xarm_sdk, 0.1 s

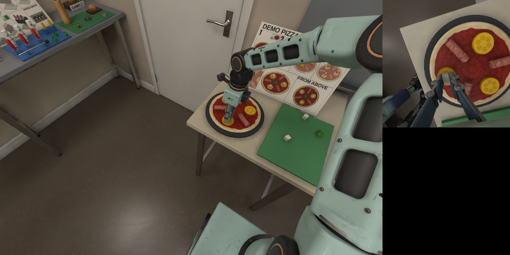R 458 301 58, -1 0 -100, 100 -1 -1, 17. Base. Camera -22 175 673, 46 31 -83, 56 -83 0
arm.set_servo_cartesian([457.5, 301.1, 57.5, -179.5, -0.1, 89.6])
arm.set_gripper_position(107)
base.move(0.0, 0.0, 0.0)

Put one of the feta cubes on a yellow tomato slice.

arm.set_servo_cartesian([457.7, 300.9, 57.4, -179.5, -0.1, 90.1])
arm.set_gripper_position(219)
